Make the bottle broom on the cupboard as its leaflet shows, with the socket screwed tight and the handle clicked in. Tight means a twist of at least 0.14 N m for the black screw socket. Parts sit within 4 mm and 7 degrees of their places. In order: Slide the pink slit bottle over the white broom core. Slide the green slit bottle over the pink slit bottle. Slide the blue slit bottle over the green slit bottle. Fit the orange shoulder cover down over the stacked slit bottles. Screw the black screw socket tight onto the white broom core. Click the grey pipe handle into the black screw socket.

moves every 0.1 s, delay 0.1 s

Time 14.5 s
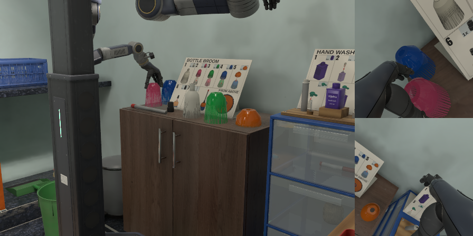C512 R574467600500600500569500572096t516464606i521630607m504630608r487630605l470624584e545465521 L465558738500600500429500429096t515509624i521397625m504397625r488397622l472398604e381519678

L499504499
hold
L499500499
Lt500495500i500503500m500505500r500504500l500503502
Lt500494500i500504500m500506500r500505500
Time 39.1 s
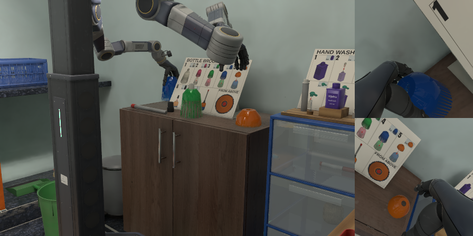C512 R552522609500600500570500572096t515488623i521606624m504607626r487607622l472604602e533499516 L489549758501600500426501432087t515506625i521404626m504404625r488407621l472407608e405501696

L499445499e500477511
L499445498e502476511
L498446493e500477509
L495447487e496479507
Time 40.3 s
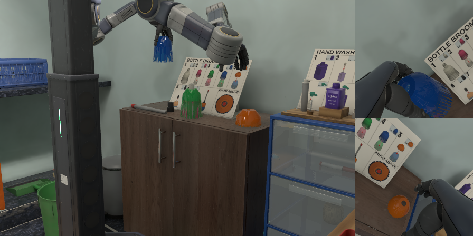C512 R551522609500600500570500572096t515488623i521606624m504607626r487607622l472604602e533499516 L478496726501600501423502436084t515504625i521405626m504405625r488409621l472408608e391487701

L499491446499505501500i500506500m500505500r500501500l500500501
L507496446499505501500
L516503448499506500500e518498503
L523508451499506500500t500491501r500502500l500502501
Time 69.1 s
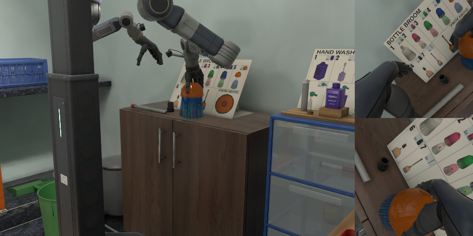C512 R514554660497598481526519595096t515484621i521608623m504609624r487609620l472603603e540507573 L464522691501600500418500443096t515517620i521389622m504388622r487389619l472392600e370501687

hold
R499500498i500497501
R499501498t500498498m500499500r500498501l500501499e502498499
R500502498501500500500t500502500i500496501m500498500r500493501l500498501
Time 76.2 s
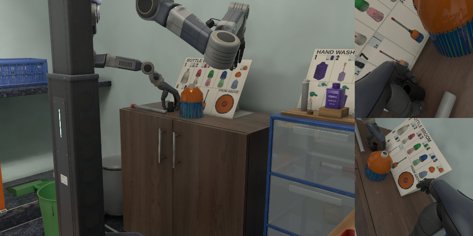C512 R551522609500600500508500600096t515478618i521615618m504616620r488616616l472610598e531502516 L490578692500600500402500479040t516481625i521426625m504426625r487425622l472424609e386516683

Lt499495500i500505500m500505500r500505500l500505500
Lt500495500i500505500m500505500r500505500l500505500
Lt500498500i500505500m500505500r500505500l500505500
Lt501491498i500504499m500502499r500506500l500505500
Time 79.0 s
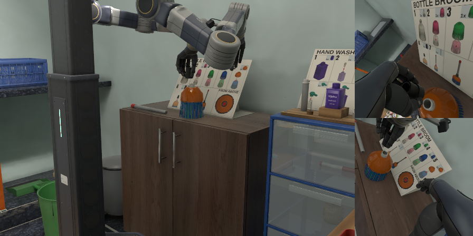C512 R552522609500600500508500600096t515478618i521615618m504616620r488616616l472610598e530503516 L513532662500600501552501415027t515472624i521431626m503431626r487438622l472436609e461472676

L501512496499490500500e507499489
L499507499e503501495
hold
hold
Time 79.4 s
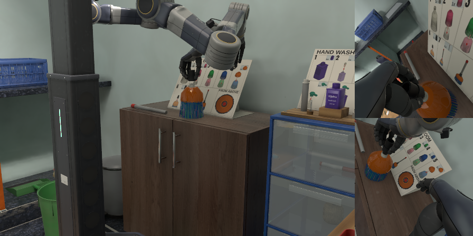C512 R551522609500600500508500600096t515478618i521615618m504616620r488616616l472610598e531503516 L516536659500600500568500427027t515472624i521431626m503431626r487438622l472436609e466469670

hold
L498503497503500501500
L498506495505500502500e507501488
L498504496e507499490
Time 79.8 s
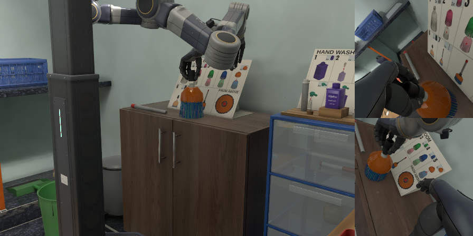C512 R551522609500600500508500600096t515478618i521615618m504616620r488616616l472610598e530502516 L516537658499600502568503426027t515472624i521431626m503431626r487438622l472436609e468470667

hold
hold
hold
Lt502463484m502516494
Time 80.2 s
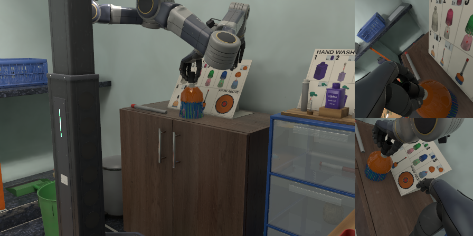C512 R552522609500600500508500600096t515478618i521615618m504616620r488616616l472610598e530502516 L516537658498600504568504427027t515472624i521431626m503431626r487438622l472436609e468469667

L499500500
L498500500
hold
L498500501
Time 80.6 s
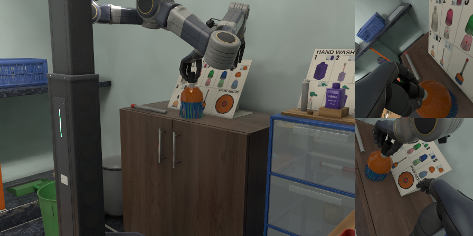C512 R552522609500600500508500600096t515478618i521615618m504616620r488616616l472610598e530502516 L515538658498600504568504426027t513473624i522432626m504430626r487438622l472436609e468469667

hold
hold
L499503500t505463484
L500507501
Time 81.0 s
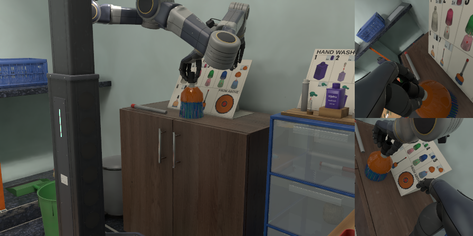C512 R551522609500600500508500600096t515478618i521615618m504616620r488616616l472610598e530502516 L516538658498600504568504427027t513473624i522432626m504430626r487438622l472436609e468470667

L499509501
L499508500500504500500
L498505499500522501500
L498505498499541502500e490486516
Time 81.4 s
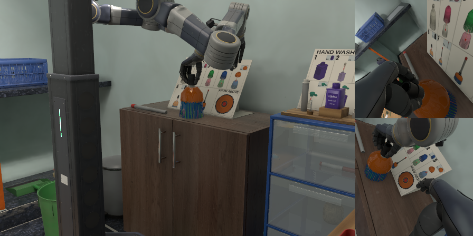C512 R551522609500600500508500600096t515478618i521615618m504616620r488616616l472610598e530502516 L516541659498600504563505422027t513473624i522432626m504430626r487438622l472436609e467470668

L498505498498550502500t506463484e487483522
L497505498498552502500e482484525
L496504499499552502500e478482526
L496505499499552503500e475480526
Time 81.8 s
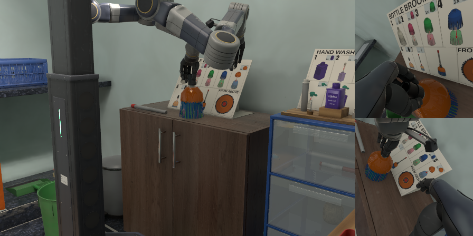C512 R551522609500600500508500600096t515478618i521615618m504616620r488616616l472610598e530502516 L516541658498600504504504400027t514473624i522432626m504430626r487438622l472436609e462464676

L496505499499552503500e470482528
L496505500499553503500e465484529
L495505500498553503500e461486528
L495505501498551503500e462488524
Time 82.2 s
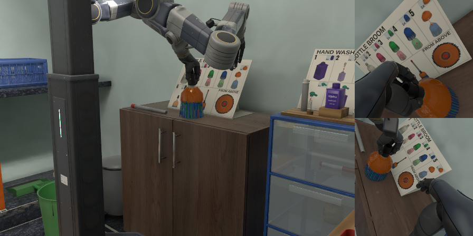C512 R551522609500600500508500600096t515478618i521615618m504616620r488616616l472610598e531503516 L515541658498600505433502426027t515473624i522432625m504431625r487438622l472436609e450455687

L495505501499548502500e468488517
L494505501499544502500e476483509
L494505501499537503500e489478499
L495505501499527502500e500477492
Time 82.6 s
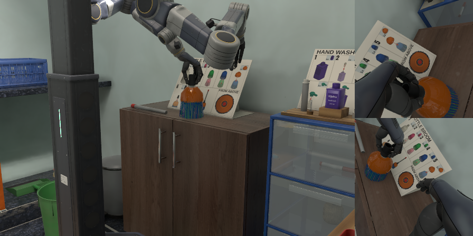C512 R551522609500600500508500600096t515478618i521615618m504616620r488616616l472610598e530503516 L514541658498600505400498495027t516473624i522432625m504431625r487438622l472436609e436445694

L496505501499520501500e504483492
L496505502499518502500e500500500
L497505502500518502500e489521513
L497505502500518502500e482541521
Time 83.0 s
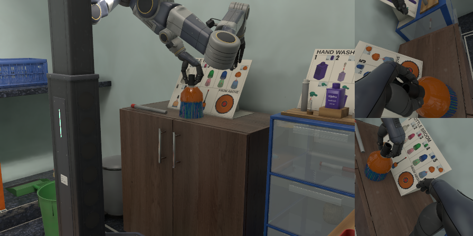C512 R551522609500600500508500600096t515478618i521615618m504616620r488616616l472610598e531503516 L514541658498600504404497526027t517473624i522432625m504432625r487438622l472436609e434444694

L497505502500521502500e478555522
L497505503499527502500t501462483e482566516
L497504503499530502500e489566507
L497505503499534502500
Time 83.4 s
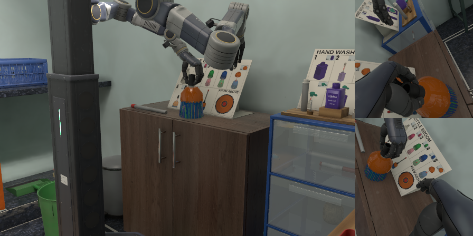C512 R551522609500600500508500600096t515478618i521615618m504616620r488616616l472610598e530502516 L514541658499600504415496553026t518474624i522432625m504432625r487438622l472436609e427462700

L497505502500541503500
L498505502500548503500e533519484
L499505502500551503500e544509478
L500505502500552503500e550502471
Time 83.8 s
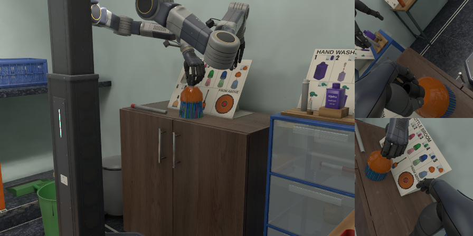C512 R551522609500600500508500600096t515478618i521615618m504616620r488616616l472610598e531503516 L514541659499600504469496595027t517473624i522432625m504432625r487438622l472436609e438478695

L500505502500552503500e554499464
L501505502500552503500t500462483e555498456
L501505501500553503500e552497449
L501505500500546502500e541497453
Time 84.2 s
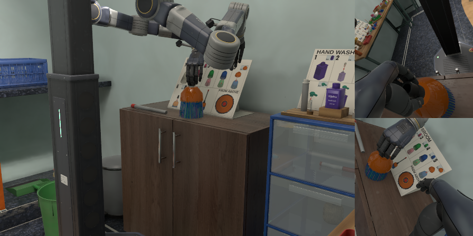C512 R551522609500600500508500600096t515478618i521615618m504616620r488616616l472610598e530502516 L514541660498600503535498594026t517473624i522432625m504432625r487438622l472436609e454477683

L500504500501526501500
hold
L498504501501502500500
hold
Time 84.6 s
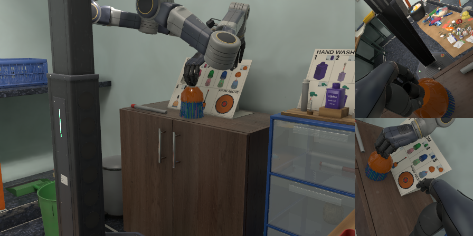C512 R551522609500600500508500600096t515478618i521615618m504616620r488616616l472610598e531503516 L515541660498600504571499571027t515473624i522432625m504432625r487438622l472436609e465475671

L499504500
hold
hold
Lt501474491i499516495m501510497
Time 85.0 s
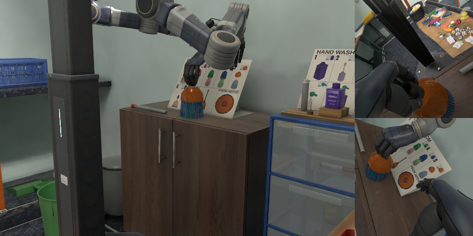C512 R551522609500600500508500600096t515478618i521615618m504616620r488616616l472610598e531503516 L515541660497600504571499570027t514473624i522432625m504431625r487438622l472436609e465475671

L499503500t500494498i500504499m500503499
L499502500t500501500i500499500m500499500r500499500l500499500
L499501500t500502500i500498500m500498500r500497500l500497500
L499499501t500503500i500497500m500497500r500496500l500496500
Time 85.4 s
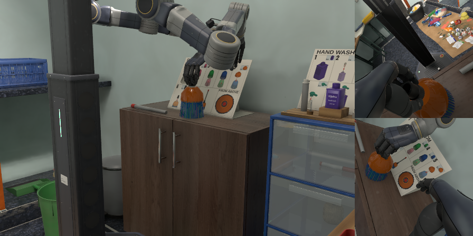C512 R551522609500600500508500600096t515478618i521615618m504616620r488616616l472610598e531503516 L515541660497600504571499570031t515476624i522430625m504429625r487437622l472435609e465475671

L498497501500496499500t500506500i500495500m500495500r500492500l500493500
L498497500501478499500t500513500i499486500m500486500r500486500l500487500
L497499499501459498500t500510500i499490500m500490500l501488500
L496500500501450497500i499495500m500496500r500489500l501491500e457505544
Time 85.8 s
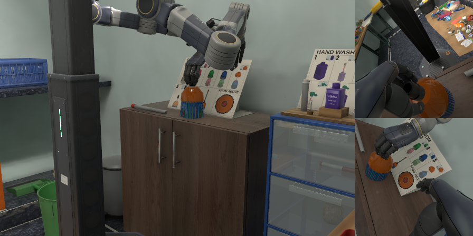C512 R552522609500600500508500600096t515478618i521615618m504616620r488616616l472610598e531503516 L515541660497600505554497584049t515484624i522421626m504420625r487426622l472425609e462476675

L497499500501447497500l500494500e452502541
L498498498500447497500
L498498497500447497500t501500500l500498500e452500529
L498499498501447497500
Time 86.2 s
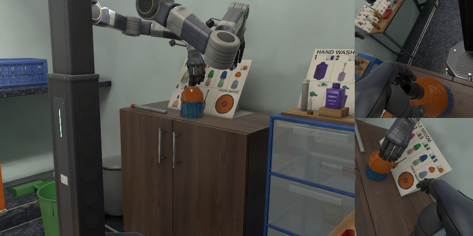C512 R551522609500600500508500600096t515478618i521615618m504616620r488616616l472610598e530503516 L515541660497600505469494595054t515488624i521419626m504419625r487419622l472417609e437477696

L499499498501449497500e466478517
L499499498500457497500
L499499499500466498500e491467504
L499500499500470498500
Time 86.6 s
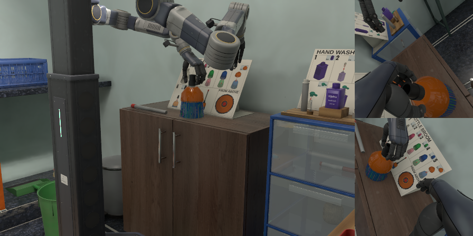C512 R551522609500600500508500600096t515478618i521615618m504616620r488616616l472610598e530503516 L515541659497600505418495556054t515488624i521419626m504419625r487419622l473417609e427465701

L499500499501472498500
L499500498500475499500e516458488
L499499498500477499500
L499499499500477499500
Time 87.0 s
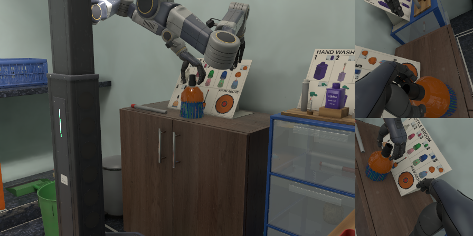C512 R551522609500600500508500600096t515478618i521615618m504616620r488616616l472610598e530502516 L515541659497600505403496525054t515488624i521419626m504419625r487419622l473417609e431452698

L499500499500475499500
L499500500501469499500e510510498
L500499500501462498500
L501499500501456497500e525516490
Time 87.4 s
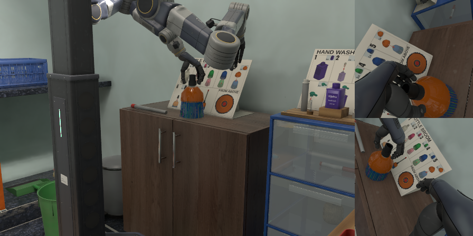C512 R551522609500600500508500600096t515478618i521615618m504616620r488616616l472610598e530502516 L515541659497600504401497483054t515488624i521419626m504419625r487419622l473417609e435449695

L501499499501452497500
L501499500502449498500e539515476
L500500500502447498500
L499500500501447498500e536519471
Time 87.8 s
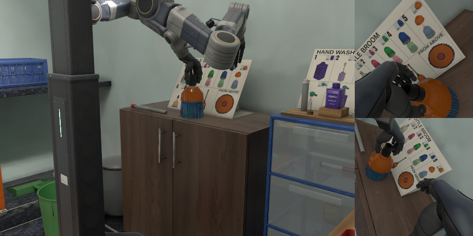C512 R552522609500600500508500600096t515478618i521615618m504616620r488616616l472610598e530503516 L516541659499600504446503416054t515488624i521419626m504419625r487419622l473417609e452458686

L498500500501447499500
L498500501501447499500e528519470
L498501501501447499500
L498500500501458499500
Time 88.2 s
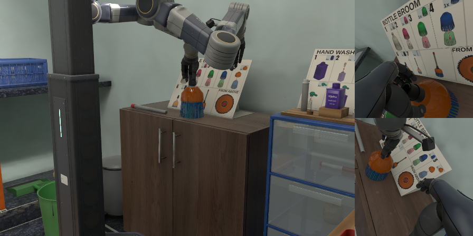C512 R551522609500600500508500600096t515478618i521615618m504616620r488616616l472610598e530502516 L516541660498600504513504401054t515488624i521419626m504419625r487419622l473417609e461464677

L497500499500479500500
hold
L498500500500500500500
hold
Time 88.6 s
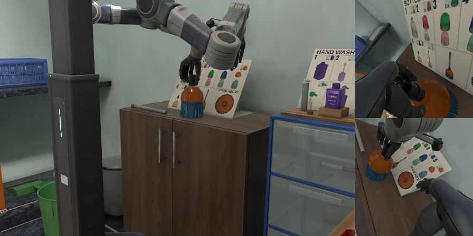C512 R551522609500600500508500600096t515478618i521615618m504616620r488616616l472610598e530502516 L516541659497600504540505409054t515488624i521419626m504419625r487419622l473417609e465469671

hold
hold
L499499502498500498500t500496500i500503500m500503500r500503500l500503500e496496505
L498499504496500497500t500494500i500505500m500505500r500505500l500504500e495496508
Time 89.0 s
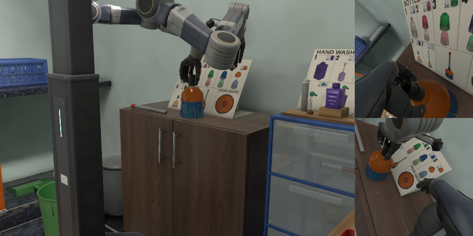C512 R552522609500600500508500600096t515478618i521615618m504616620r488616616l472610598e530502516 L516541660498600503540503408053t515487624i521419626m504420625r487419622l473417609e465469672

L498499503497500498500i500505500r500505500l500504500
Lt500496500i500505500m500505500r500505500l500504500
Lt500497500i500506500m500505500r500506500l500504500
Lt500497500i500506500r500506500l500504500
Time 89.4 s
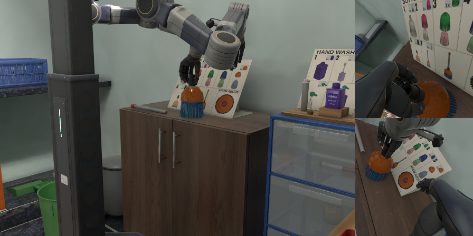C512 R551522609500600500508500600096t515478618i521615618m504616620r488616616l472610598e531503516 L516541660500600500540500408040t515481624i521426626m504426625r487426622l473423609e464468673

Lt500496500i500506500m500504500r500506500l500504500
Li500506500m500504500r500506500l500504500
Lt499496500i500506500m500504500r500506500l500504500
Lt499496500i500503500m500504500r500506500l500505500
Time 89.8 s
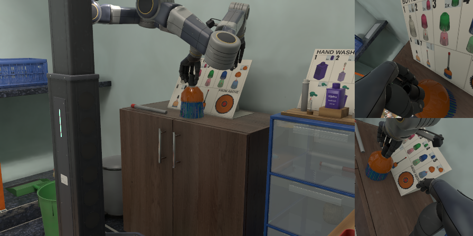C512 R552522609500600500508500600096t515478618i521615618m504616620r488616616l472610598e531503516 L516541660500600500540500408031t515478624i521433626m504431625r487434622l472428609e464468673

Lt500501500i500500499m500505500r500506500l500505500
Lt500493499i500506499m500501500r500503500l500508500
Lt502477494i499514496m500505498
L499500500t503468490i499517495m500506497
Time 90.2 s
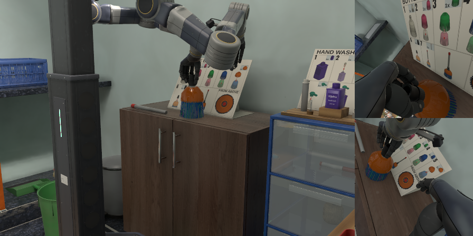C512 R551522609500600500508500600096t515478618i521615618m504616620r488616616l472610598e531503516 L516541660500600500540500408029t515477624i521435626m504432625r487439622l472436609e464468673

L499503500t503470490m500507497
L498505500500504500500t503470490i499519494m500510497r500502500l500502500
L498505500500522500500t503469489i499520493m500511496
L497504500500541500500t503466487i499522492m501512496l500501500e484487520
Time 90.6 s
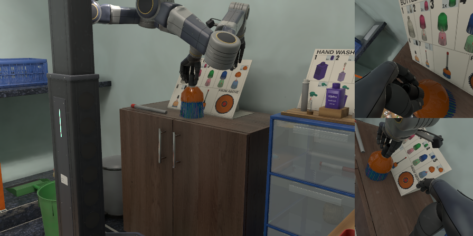C512 R552522609500600500508500600096t515478618i521615618m504616620r488616616l472610598e531503516 L517541660500600501527501404026t516475624i521435626m503432625r487440622l472438609e463467675

L497504500499550500500t503462484i499524491m501513496e478481525
L496505500500553500500t503461483e473482527
L496504500500553500500e469484527
L496504500500553501500e464486528
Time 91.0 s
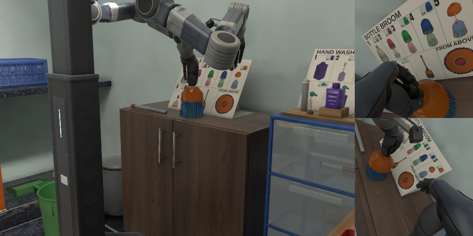C512 R551522609500600500508500600096t515478618i521615618m504616620r488616616l472610598e531503516 L516541659501600500461501408025t517474624i520435626m503433625r487440622l472439609e455461683

L496505501500553501500e462488526
L496505501500552501500e463489522
L495505501500549500500t501462483i500525490m502513495e466487517
L495505501500546500500e477482508
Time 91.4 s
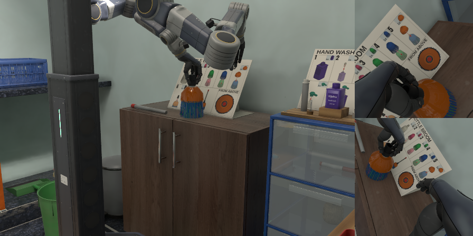C512 R551522609500600500508500600096t515478618i521615618m504616620r488616616l472610598e531503516 L516541659500600500405500470025t517474624i520435626m503433625r487440622l472439609e437452695

L496505502500538501500
L497505502499526500500
L497505502499519500500
L498505503500517500500
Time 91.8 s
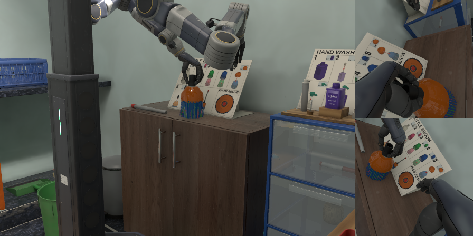C512 R551522609500600500508500600096t515478618i521615618m504616620r488616616l472610598e530503516 L515541659500600500401501513025t515474624i521435625m504432625r487440622l472439609e434443694

L499505503501517500500e490517510
L498505502501517501500e481540519
L497505501500521501500e477556520
Re500500499 L497505501500526501500e479567514
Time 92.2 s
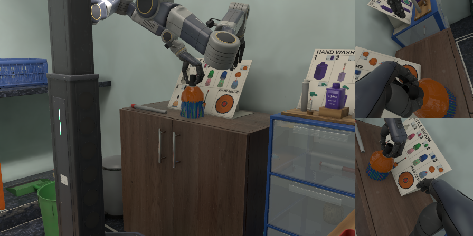C512 R551522609500600500508500600096t515478618i521615618m504616620r488616616l472610598e531503516 L515541660500600501408500539025t515474624i521436625m504432625r487440622l472439609e428456700

L498504501500530500500e488569505
L498504501500533500500e499561496
L498505502500541501500e517546488
L498505502500549501500e533525483
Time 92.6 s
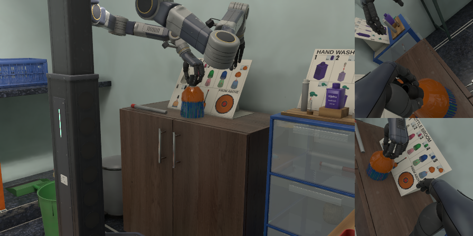C512 R551522609500600500508500600096t515478618i521615618m504616620r488616616l472610598e530502516 L515541660501600501439500579025t515474624i521436625m504432625r487440622l472439609e427480699

L498505501500553501500e544507479
L499505501501554501500e551498473
L500505500501553501500e555495466
L500505500500553501500e556490459
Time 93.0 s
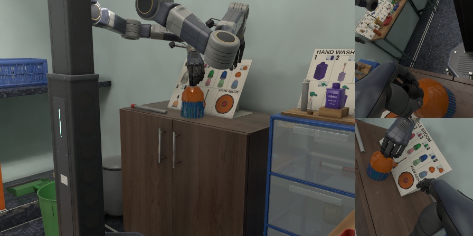C512 R551522609500600500508500600096t515478618i521615618m504616620r488616616l472610598e531502516 L515541661501600500504500600025t515474624i521436625m504432625r487440622l472439609e441481692

L499505500500553501500e552490454
L499504499501548500500e543494456
L499504498501529500500e525498471
L498504499501511501500
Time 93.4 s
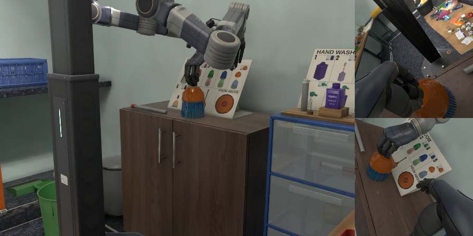C512 R552522609500600500508500600096t515478618i521615618m504616620r488616616l472610598e530502516 L516542661501600500569500572025t515474624i521436625m504432625r487440622l472439609e463477673

hold
hold
Lt502472491i499517495m500510497
L497503500t501492498i500505499m500503499
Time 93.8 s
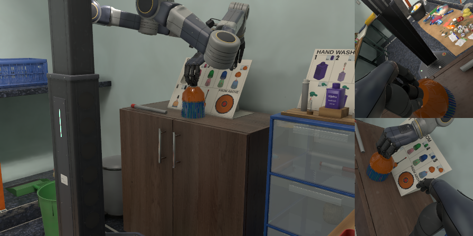C512 R551522609500600500508500600096t515478618i521615618m504616620r488616616l472610598e530502516 L516542661500600500571500570025t514474624i521436625m504432625r487440622l472439609e464476672

L497502500t501501500i500499500m500499500r500499500l500499500
L498502500t501502500i500497500m500498500r500497500l500497500
L500500500t501502500i500496500m500496500r500496500l500496500
L502498500500496499500t500504500i500495500m500496500r500494500l500494500
L501498499500478499500t500511500i499486499m500487500r500484500l499485501
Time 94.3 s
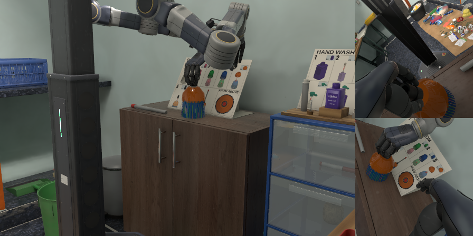C512 R551522609500600500508500600096t515478618i521615618m504616620r488616616l472610598e530502516 L516542661500600500571500570031t515477624i522433626m504429625r487438622l472436609e464477672

L498499499500459500500l500484500
L496500500500449500500i499491500m500493500r500489500l501486499e457508544
L497499500499447499500t500502500m501500500r500493499e451507542
L497498499499447499500m500502500
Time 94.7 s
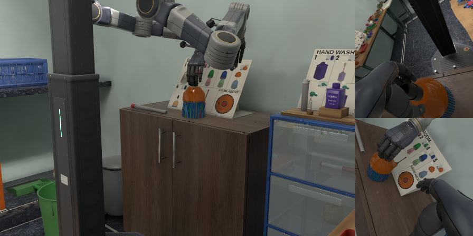C512 R551522609500600500508500600096t515478618i521615618m504616620r488616616l472610598e530502516 L516542661500600501518499598054t515488624i521419625m504417625r487422622l472418609e447479689

L498498498499447499500e451504529
L499499497499448499500
L499499498499450499500e463485518
L499499498499457499500e475473513
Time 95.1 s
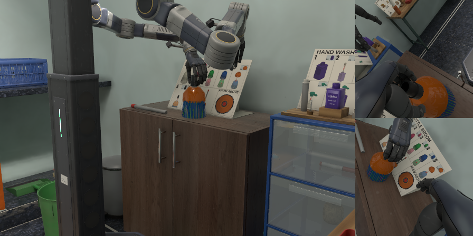C512 R551522609500600500508500600096t515478618i521615618m504616620r488616616l472610598e530502516 L516542660500600501451499587054t515488624i521419626m504419625r487418621l473416609e432480698

L498499499500465499500
L499499499500469499500e498467503
L499499499500472500500
L499500499499474500500e513459493
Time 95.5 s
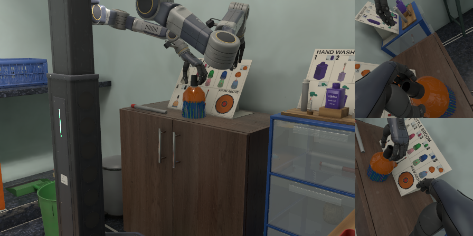C512 R551522609500600500508500600096t515478618i521615618m504616620r488616616l472610598e530502516 L516541660500600501412500547054t515488624i521419626m504419625r487418621l473416609e425467701

L499500498499476500500
L499499498500477500500
L499499499500476500500e510495495
L499500500500470500500
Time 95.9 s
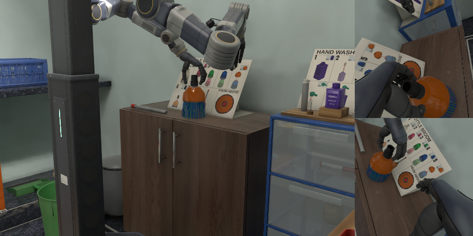C512 R552522609500600500508500600096t515478618i521615618m504616620r488616616l472610598e530502516 L516541659499600501401499512054t515488624i521419626m504419625r487418621l473416609e431453698

L499500500500463499500e512517498
L500499500500458499500e522517492
L501499500500453499500e533515484
L501499500500449500500
